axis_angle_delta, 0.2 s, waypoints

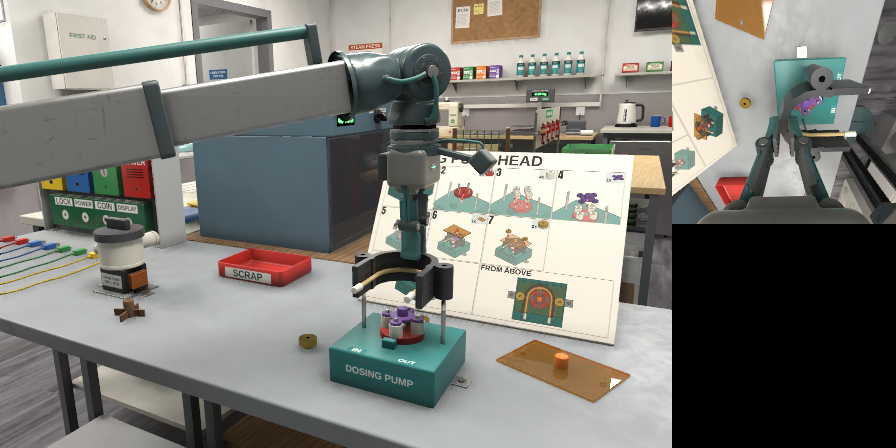R 542 670 1044, 0 0 -100, 6 -100 0, 10. Base. Camera 838 27 1241, -54 81 -23, 84 54 -3

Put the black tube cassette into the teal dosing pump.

position: 0.0 0.0 -0.6; gripper: 0.0
base: 0.0 0.0 0.0
